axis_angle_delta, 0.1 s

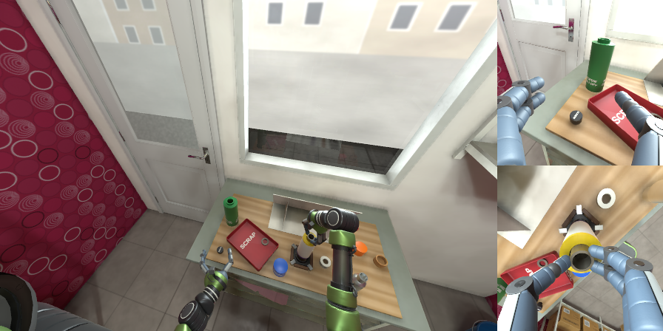R 518 -236 234, 0 0 -100, -83 -56 0, 21, tips 0 -19 144, 12 19 146, -12 19 146. L 439 173 169, 96 20 -17, 20 -98 0, 93, tips 0 56 146, 12 -54 147, -12 -54 147. Base. Camera 116 6 982, 75 6 -66, 8 -100 0

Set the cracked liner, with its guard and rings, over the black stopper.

right position: -0.1 0.0 1.6; gripper: 0.6; thumb: 0.0 1.5 -0.5; index: 0.0 -1.3 -0.5; middle: 0.0 -1.4 -0.5
left position: 0.0 0.0 0.0; thumb: 0.0 0.0 0.0; index: 0.0 0.0 0.0; middle: 0.0 0.0 0.0
base: 0.0 0.0 0.0
